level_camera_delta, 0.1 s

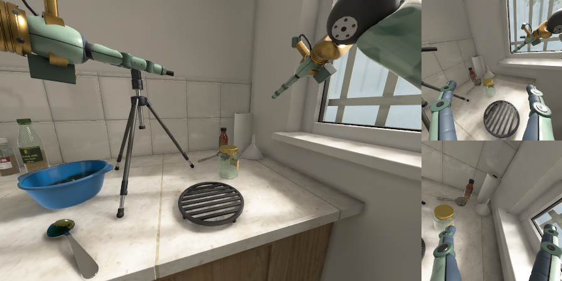R 206 -55 379, 5 38 92, 85 -49 16, 83, tips 0 -51 96, 0 64 88. L -101 -57 217, 63 7 77, 74 23 -63, 83, tips 0 50 96, 0 -49 97. Camera 1162, 0 23 97, 100 0 0

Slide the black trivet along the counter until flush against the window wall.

R467538496486492477500t500497499i500495503 L500500500500500500500
